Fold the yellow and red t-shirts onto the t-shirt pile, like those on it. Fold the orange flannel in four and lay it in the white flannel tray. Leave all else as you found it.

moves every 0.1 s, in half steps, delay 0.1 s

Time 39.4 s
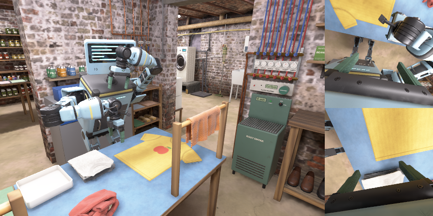C519 R431636503500600500571500430110e362586470 L427565535473596498435481427110e487538594

L452494500505486539500e522516505
L449486500505484542500e523516506
L450480501508482545500e525516507
L452472500511478550500e527518508
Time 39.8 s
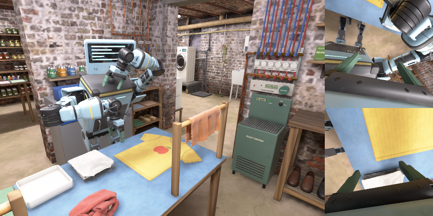C519 R431636503500600500571500430110e362586470 L416563535446584497452466419110e492541595

L454466497516476551500e527520508
L460458496519474553500e527522508
L466452491522472556500e530524514
L474446487527470557500e530526511
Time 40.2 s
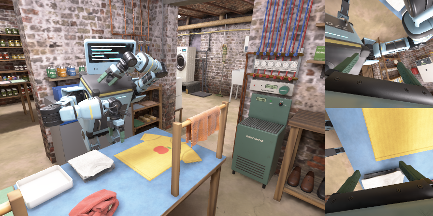C519 R431636503500600500571500430110e362586470 L407555534418557493484465408110e498546597

L485442480531468558500e528526512
L497442475535466559500e529526515
L510448467538466558500e530530514
L523450462541464561500e529528515
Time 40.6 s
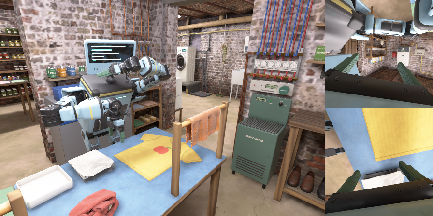C519 R431636503500600500571500430110e362586470 L404544530405526482515486402110e502550599

L538460456547462560500e529530518
L551472449551462558500e528532517
L561484446552462559500e528534517
L569502445555462559500e526532518
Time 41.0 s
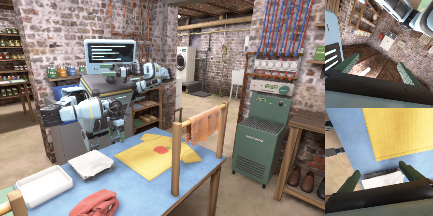C519 R431636503500600500571500430110e362586470 L414534519412491454539539417110e510558604

L578522447558462556500
L584542449560462553500
L586560456561462551500
L586578466563460550500e523534523
